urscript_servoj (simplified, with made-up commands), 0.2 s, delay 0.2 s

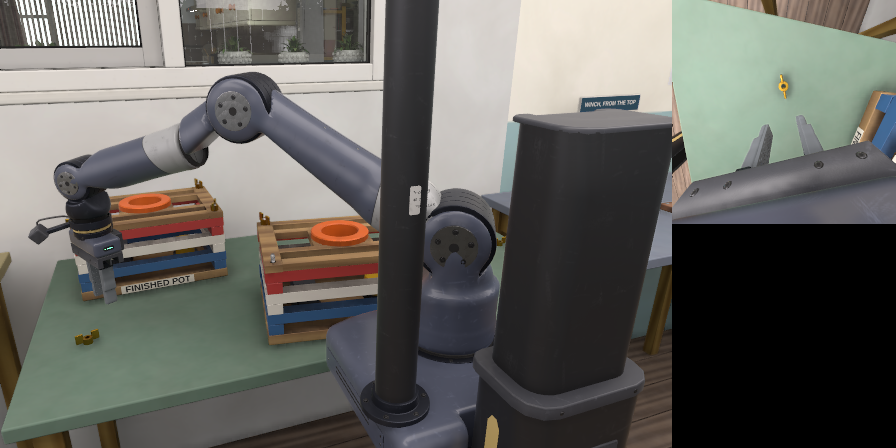R joints -56 66 41 -1 73 119, 418 522 95, 1 -1 -100, 89 45 0, 37. Torso joints 499. Base. Camera -546 417 549, 88 -33 -34, -35 -94 0
servoj([-0.9732, 1.1538, 0.7196, -0.0141, 1.2733, 2.0784])
rq_move(170)
set_torso([0.499])
set_base([0.000, 0.000, 0.0000])

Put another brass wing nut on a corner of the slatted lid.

servoj([-1.0149, 1.2914, 0.5018, -0.0042, 1.3512, 2.2132])
